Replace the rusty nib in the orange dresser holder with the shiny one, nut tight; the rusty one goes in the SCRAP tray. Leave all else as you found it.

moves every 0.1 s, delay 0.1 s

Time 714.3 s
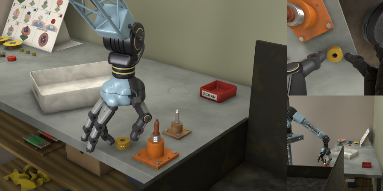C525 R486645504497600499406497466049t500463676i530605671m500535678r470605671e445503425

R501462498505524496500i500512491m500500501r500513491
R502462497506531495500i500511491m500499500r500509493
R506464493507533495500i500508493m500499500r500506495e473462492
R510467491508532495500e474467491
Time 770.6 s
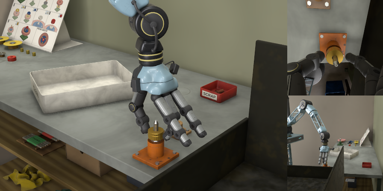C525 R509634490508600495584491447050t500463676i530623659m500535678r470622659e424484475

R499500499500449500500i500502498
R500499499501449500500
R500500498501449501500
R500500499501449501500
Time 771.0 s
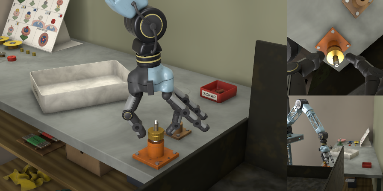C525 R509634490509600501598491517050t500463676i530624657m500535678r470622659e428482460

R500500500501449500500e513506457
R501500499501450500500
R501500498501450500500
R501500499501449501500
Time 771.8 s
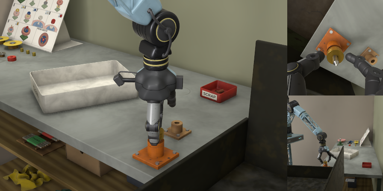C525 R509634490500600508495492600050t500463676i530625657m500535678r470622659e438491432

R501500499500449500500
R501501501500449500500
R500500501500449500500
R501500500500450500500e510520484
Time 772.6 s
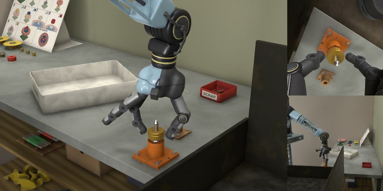C525 R509635490491600500401491507050t500463676i530625657m500535678r470622659e446507419

R500500500500455500500e510532475
R501500499500463500500
R500499501500479500500
hold
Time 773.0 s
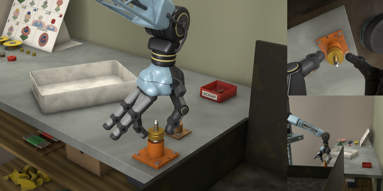C525 R509634490492600495414491451050t500463676i530625657m500535678r470622659e449516412

hold
hold
hold
hold
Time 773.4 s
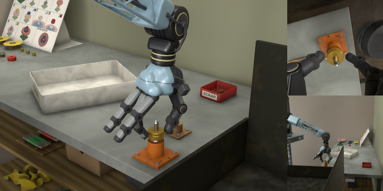C525 R509634490492600495414491449050t500463676i530625657m500535678r470622659e449516412

Rt500503500m500498500r500503497
Rt500505500m500495500
R499500501500501500500t500505500
R500500500500502500500t500505500m500495500r500503497
R500500500500504500500t500505500m500495500
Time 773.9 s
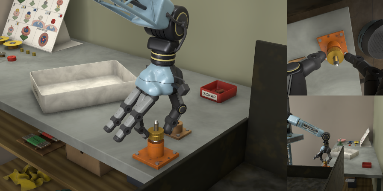C525 R509634490492600495414491450041t500467676i530625657m500531678r470621660e449515413

R500500500500509500500t500501500m500499500
R500500500500522500500t500511497i500497503m500484495r500502498
R500500500500535500500t500521492i500493506m500468487r500499501e497494501
R500500499500544500500t500529488m500457480r500495504
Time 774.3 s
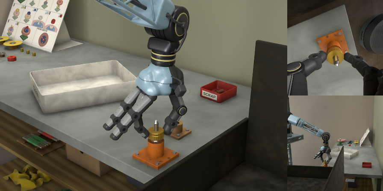C525 R509635490492600497405491470035t500470676i530624658m500529678r470620661e448514413

R500500499500548500500i500492506r500493505
R500499499500549500500t500528489i500492506m500457480r500492506
R500499499500549500500i500492506r500492505e494485504
R500499500500548500500i500492505r500492505
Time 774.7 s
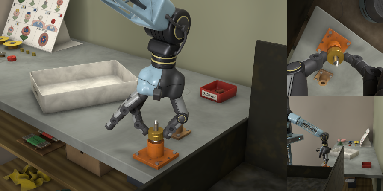C525 R509635490492600503407491535033t500471675i530613666m500528677r470612667e446508415

R499499500500548501500i500492505r500493504
R499499500500548500500i500492505r500493504
R499499500500548500500i500492505r500493504
R499499500500548500500e492481515
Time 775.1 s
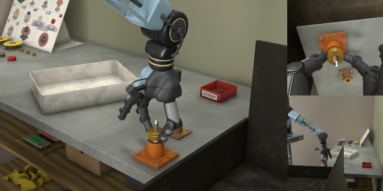C525 R509635490496600507450492586033t500472675i530604672m500528677r470603673e442500420

R500499501500548500500
R500499501500548500500
R500499501500547500500
R500499501500547500500r500498501
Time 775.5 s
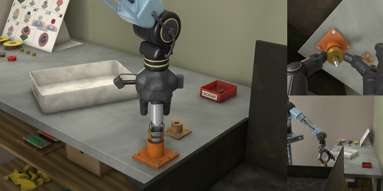C525 R509635490501600508516491598033t500471675i530599675m500528677r470599675e438492429

R500500501500546500500
R500500501500544500500
R500499501500540500500
R500500501500537500500e492491525
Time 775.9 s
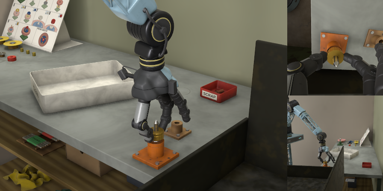C525 R508635490506600507571491570033t500471675i530599675m500528677r470598675e434486441

R500500500499535500500
R500500500499535500500
R500500501499535500500
R500500500500535499500
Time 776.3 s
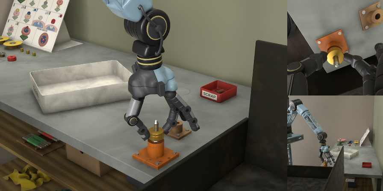C525 R508635490508600503596492527033t500471675i530599675m500528677r470598676e431484451

R501500500500535499500
R501500500499535500500
R501500500499535500500e495501524
R501500500499535500500
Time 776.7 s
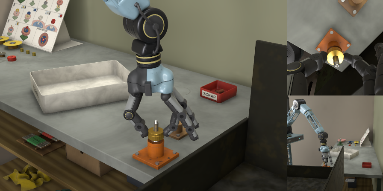C525 R508635490508600498597492478033t500471675i530599675m500528677r470598676e428483462

R501500500500536500500
R501500500500535500500
R500500499500490500500
hold
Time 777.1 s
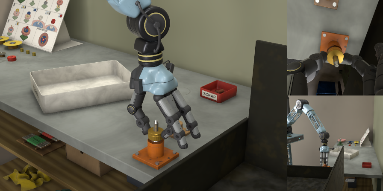C525 R509635491507600495577492437033t500471675i530599675m500528677r470598676e427484467

hold
hold
hold
R500500499500505500500
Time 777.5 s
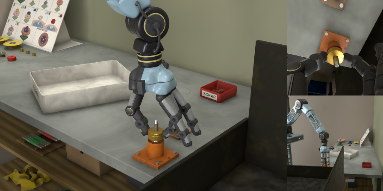C525 R508635490508600497590492457033t500471675i530599675m500528677r470598676e428483464

R500500500499511500500
R500500500499514500500
R500500499500514500500t500526490m500461482r500499500
R500500499500509500500t500520493i500498501m500468488r500497501
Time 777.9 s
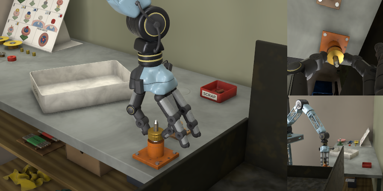C525 R508635491507600495583492444033t500471675i530599675m500528677r470598676e427484468

Rt500515495i500497501m500477492r500496502
Ri500498501m500476492r500496501
Rt500519494i500499500m500472489r500498500
Rt500522493m500468487
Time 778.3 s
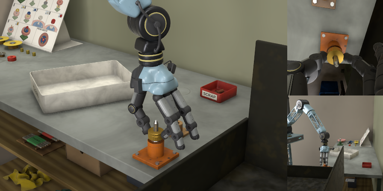C525 R509635490507600495580492440034t500471675i530596676m500528677r470592677e427484468

R500500500500504500500t500526490m500462483r500502499
R500500499500512500500t500529488i500499500m500458480
R500500500500518500500i500498500
R500500500499520499500
R500500499499520499500
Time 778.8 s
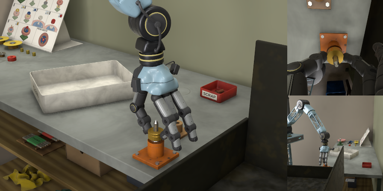C525 R509635491505600494568492427033t500471675i530594676m500527677r470594676e426485472

R500500499500520500500e499503508
R500500499500516500500
hold
hold
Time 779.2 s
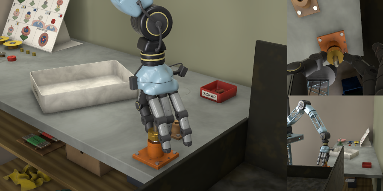C525 R509635491504600493549492413033t500471675i530594676m500527677r470594676e426485475

hold
R500500499500506500500
R500500499500511500500
R500500499500514500500
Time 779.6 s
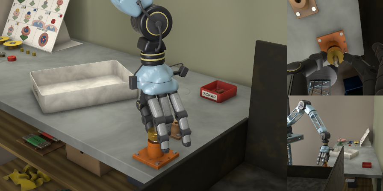C525 R509635491504600493545492411033t500471675i530594676m500527677r470594676e425486476

R500500499499514500500
hold
hold
R500500499500502500500
